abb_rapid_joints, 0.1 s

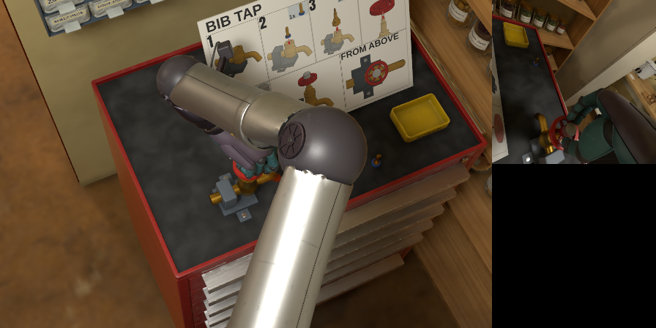R joints 29 64 42 82 114 -86 -23, 538 -124 155, 1 0 -100, -55 -83 0, 27, tips 15 26 124, 23 68 125, 6 68 125, -10 40 66, -22 39 60. Torso joints 963. Base. Camera 1 29 1300, 42 -11 -90, -19 -98 4
MoveAbsJ [28.6,63.7,42.0,82.3,114.1,-86.1,-22.6], vmax, fine, tool0;
g_MoveTo 27.3;
Set_thumb [14.7,25.6,124.1];
Set_index [23.5,67.6,125.3];
Set_middle [6.5,68.0,125.4];
Set_ring [-9.8,40.2,65.8];
Set_little [-21.5,39.1,59.7];
Set_torso [963.3];
Set_base [0.0,0.0,0.0];

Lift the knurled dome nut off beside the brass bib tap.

MoveAbsJ [27.9,68.3,41.6,70.1,127.7,-94.7,-8.2], vmax, fine, tool0;
g_MoveTo 18.5;
Set_thumb [14.7,29.5,124.1];
Set_index [23.5,62.6,125.3];
Set_middle [6.5,63.0,125.4];
Set_ring [-9.8,40.8,65.3];
Set_little [-21.0,39.1,59.1];
Set_base [0.0,0.2,0.0];
